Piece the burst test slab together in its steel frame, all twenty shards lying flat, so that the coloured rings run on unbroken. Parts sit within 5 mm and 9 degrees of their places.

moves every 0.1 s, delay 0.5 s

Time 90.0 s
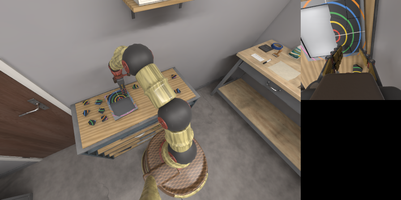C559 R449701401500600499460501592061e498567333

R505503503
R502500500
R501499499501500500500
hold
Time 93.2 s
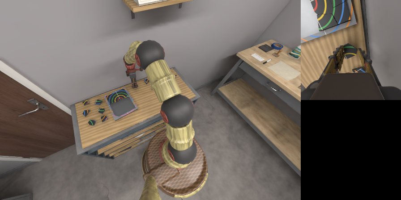C559 R466701413500600500482500598049e504567338

R497496486500539500500
R496497486499539500500
R496498486499539500500
R497499486500539500500
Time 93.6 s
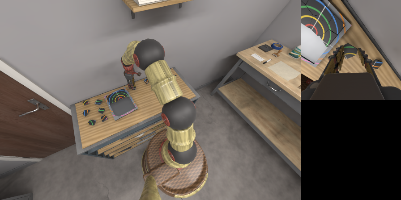C559 R463700406500600500543500590049e504564334

R497498486500539500500
R496498485500539501500
R496498486500539501500
R497498486500539500500
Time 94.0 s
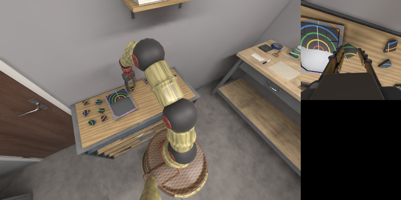C559 R461699401501600499585500553049e503563331

R497498487499539500500
R497499486499539500500
R496499486500539500500
R496498485500539500500
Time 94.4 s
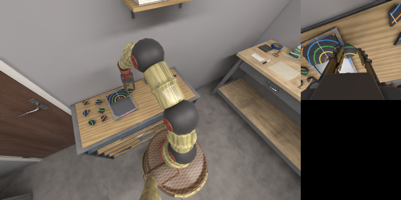C559 R460699396500600500600500506049e503561328

R496498485500539500500
R497499486500538500500
R496499486500538500500
R495500483500538501500
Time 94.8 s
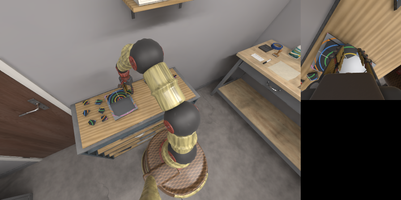C559 R458699390501600499587499451049e502559325

R494501480500534501500
R495503481500523500500
R497505486500511500500
R499504492
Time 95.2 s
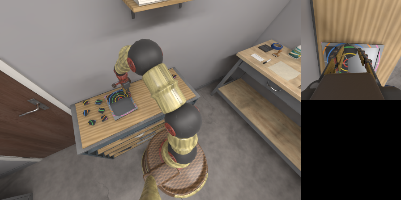C559 R455699383501600499541499409049e501558322

hold
hold
hold
R501498500500501500500
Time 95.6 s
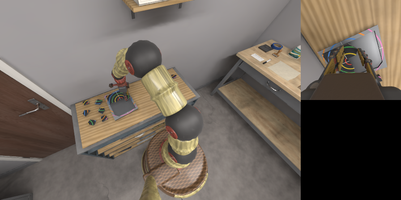C559 R453702377501600499514499401049e500557320

hold
R501498499500500500500
R502498499
hold
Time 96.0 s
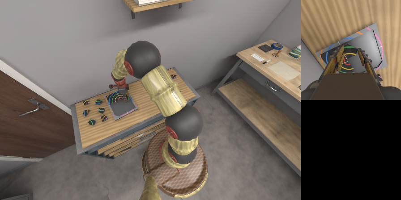C559 R453702377501600499514499401049e499557319

hold
hold
hold
hold
